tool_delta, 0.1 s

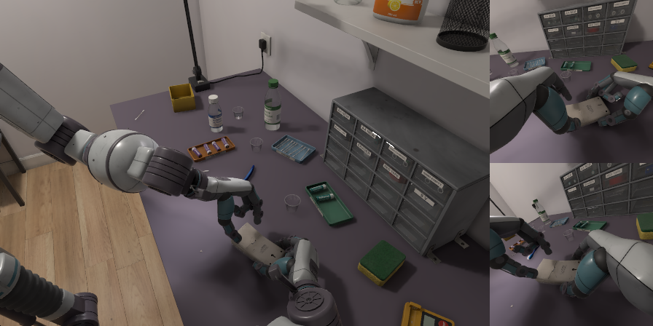R 40 687 460, -58 62 53, 67 0 74, 38, tips 23 18 153, 23 95 155, 9 56 78. L -17 641 511, 27 93 -26, -67 -1 -74, 32, tips 21 -22 153, 21 -94 155, 9 -55 93. Camera 703, -2 65 76, 100 3 0

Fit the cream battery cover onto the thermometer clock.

R498499502501500501485t502536492i504468492m500500500 L503499494500500500499t500500500i500500500m500500500
